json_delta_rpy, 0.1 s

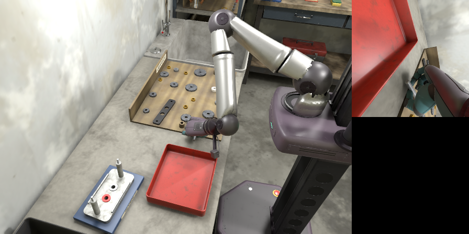R 422 22 867, 1 -55 -84, 100 1 0, 3, tips 17 33 106, 18 60 108, 7 43 74, -10 40 66, -21 40 59. Base. Camera 357 810 1697, 13 -72 -68, -98 -20 1

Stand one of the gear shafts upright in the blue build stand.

{"arm": {"grip": 0.00, "thumb": {"thumb_x": 0.4, "thumb_y": 1.2, "thumb_z": 0.1}}}
